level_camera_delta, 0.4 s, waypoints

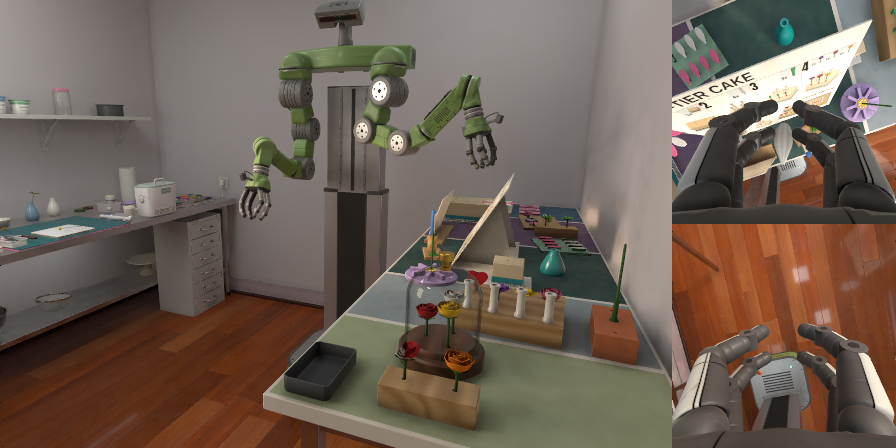R -299 322 1574, -15 93 -34, -82 8 56, 31, tips 18 -24 146, 18 23 147, -18 23 147, -18 -23 147. L 483 120 1448, 21 95 -22, -71 0 -71, 15, tips 18 16 146, 18 -15 146, -18 -18 146, -18 18 146. Base. Camera 437, 0 22 98, 100 -1 0

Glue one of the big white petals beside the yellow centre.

R499500500500500500501t500500500i500501500m500501500r500499500 L499500500500500500499i500500500m500503499r500498499 B507496500
